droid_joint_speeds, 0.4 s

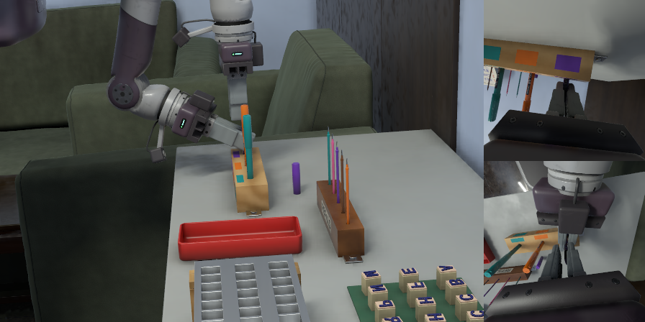R joints -29 57 20 78 0 25 37, 450 22 122, 0 0 -100, 14 99 0, 15. L joints -23 67 56 71 0 -79 0, 460 23 68, 84 -34 -43, 38 93 0, 9. Torso joints 825. Base. Camera 165 -1286 466, 20 93 -31, 97 -23 -6

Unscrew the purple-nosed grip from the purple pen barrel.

[-0.01, 0.09, -0.07, -0.13, 0.00, 0.11, 0.01, 0.84, 0.00, 0.00, 0.00, 0.00, 0.00, 0.00, 0.00, 1.00, 0.000, 0.000, 0.000, 0.000]
